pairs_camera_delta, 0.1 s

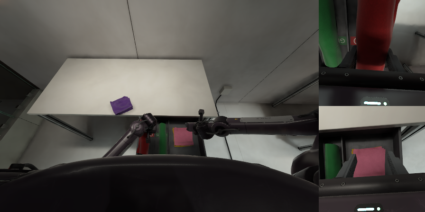R 217 123 727, 0 3 100, 100 0 0, 65. L -94 186 755, -19 51 84, -98 -11 -16, 57. Base. Head 0 58. Camera 1643, 0 -53 -85

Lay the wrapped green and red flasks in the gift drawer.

R: position x=+0 y=+0 z=+0 | L: position x=+2 y=+1 z=+3 rotation rx=-0.1 ry=+1.2 rz=-0.8 grip=-6 | base forward=+0 left=+0 turn_left=+0.0 | head pan=+0.0 tilt=-0.1
